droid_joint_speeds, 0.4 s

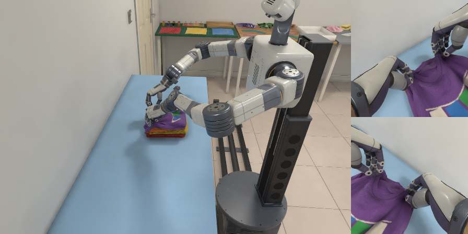R joints 70 44 -85 101 43 -46 65, 613 -105 93, 7 27 -96, 97 19 13, 0, tips 16 42 122, 21 57 124, 4 56 124, -13 53 121, -28 56 110. L joints 82 33 -101 100 38 -47 85, 605 25 94, 8 -26 -96, -98 18 -13, 0, tips 16 -45 122, 21 -54 124, 4 -57 124, -13 -53 122, -28 -55 109. Torso joints 674. Base. Camera 527 1089 816, -2 -84 -55, -100 2 1

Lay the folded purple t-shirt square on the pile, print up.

[0.12, -0.04, -0.01, -0.07, 0.29, -0.10, -0.15, 1.00, 0.000, 0.000, 0.000, 0.000, 0.000, 0.000, 0.000, 0.000, 0.000, 0.000, 0.000, 0.000, 0.000, 0.000, 0.000, 0.16, -0.04, -0.06, -0.07, 0.34, 0.00, -0.15, 1.00, 0.000, 0.000, 0.000, 0.000, 0.000, 0.000, 0.000, 0.003, -0.001, 0.000, 0.000, 0.000, 0.000, 0.002, 0.000, 0.000, 0.000, 0.000, 0.000]
